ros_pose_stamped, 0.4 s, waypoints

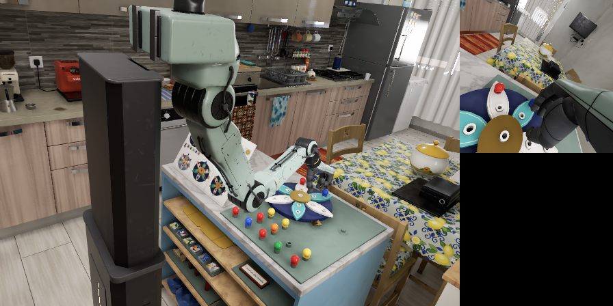R 760 131 102, 6 0 -100, 99 -8 6, 33, tips 19 30 148, 31 83 150, 8 83 149, -13 48 78. Base. Camera -307 -632 812, 55 72 -43, 82 -56 11
pose: {position: {x: 0.7596, y: 0.1307, z: 0.1021}, orientation: {x: 0.735, y: 0.678, z: 0.023, w: 0.020}}
gripper: {position: 0.0334}
thumb: {thumb_x: 0.0192, thumb_y: 0.0301, thumb_z: 0.1483}
index: {index_x: 0.0312, index_y: 0.0826, index_z: 0.1496}
middle: {middle_x: 0.0083, middle_y: 0.0827, middle_z: 0.1494}
ring: {ring_x: -0.0135, ring_y: 0.0484, ring_z: 0.0780}
base: {forward: 0.0000, left: 0.0000, turn_left: 0.000}

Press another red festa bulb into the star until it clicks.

pose: {position: {x: 0.6152, y: 0.1355, z: 0.0998}, orientation: {x: 0.800, y: 0.600, z: 0.015, w: 0.018}}
gripper: {position: 0.0333}
thumb: {thumb_x: 0.0192, thumb_y: 0.0302, thumb_z: 0.1483}
index: {index_x: 0.0312, index_y: 0.0828, index_z: 0.1496}
middle: {middle_x: 0.0083, middle_y: 0.0831, middle_z: 0.1496}
ring: {ring_x: -0.0135, ring_y: 0.0484, ring_z: 0.0800}
